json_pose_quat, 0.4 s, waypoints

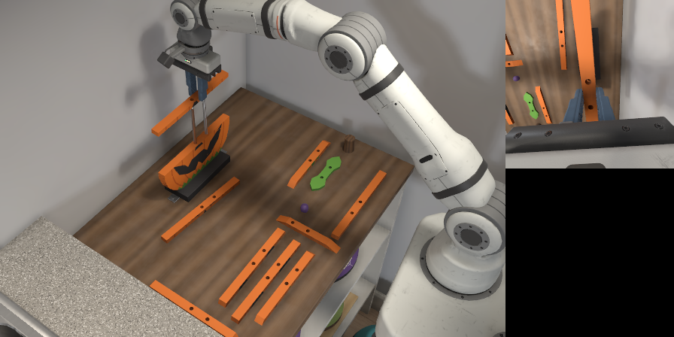R 737 -80 267, 2 -1 -100, 99 -11 2, 19. Base. Camera 106 820 1168, 32 -60 -73, -88 -48 0
{"arm": {"position": [0.737, -0.080, 0.267], "rotation": [0.009, 0.746, 0.665, 0.004], "gripper": 0.019}, "base": [0.000, 0.000, 0.000]}

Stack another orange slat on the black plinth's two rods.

{"arm": {"position": [0.736, -0.080, 0.252], "rotation": [0.008, 0.746, 0.665, 0.004], "gripper": 0.009}}
